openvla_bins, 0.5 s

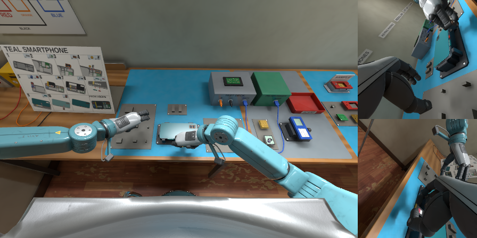R 21 115 583, -4 42 91, -99 -13 1, 6, tips 18 32 107, 19 60 108, 6 44 65. L -165 13 591, 9 3 100, -82 58 6, 51, tips 15 -14 125, 21 -80 125, 4 -80 126. Base. Head 0 58. Camera 587, 0 -53 -85

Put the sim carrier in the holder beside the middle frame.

128 126 131 128 128 128 0 128 128 128 128 128 128 128 128 128 128 128 128 128 128 128 134 128 128 128 128 128 128 128 128 128 128 128 128 128 128
